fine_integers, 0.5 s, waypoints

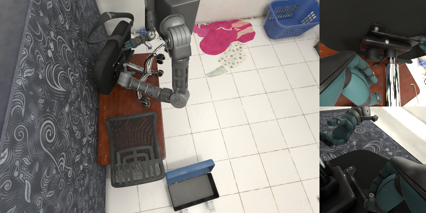R 285 -105 686, 92 -6 -38, 35 54 76, 11, tips 15 28 125, 15 66 126, 7 43 73, -10 40 66. L 287 92 667, -69 -38 -62, -73 42 55, 22, tips 15 -29 124, 21 -66 126, 4 -66 125, -12 -66 122. Base. Camera 322 795 1839, -12 -32 -94, -95 32 1
28523,-10461,68616,9981,17484,5918,1086,1516,2844,12474,1515,6551,12560,659,4309,7310,-978,4025,6594,28748,9212,66659,13361,-18036,-1429,2231,1522,-2850,12431,2097,-6564,12574,407,-6599,12523,-1244,-6624,12166,0,0,0

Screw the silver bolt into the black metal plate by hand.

28581,-10072,68904,8398,20856,-1291,1124,1505,2868,12470,1538,6532,12572,654,4324,7333,-984,4101,6528,28800,9316,66669,13372,-18046,-1442,2285,1513,-2755,12351,2094,-6558,12575,409,-6566,12445,-1247,-6564,12168,17,0,6
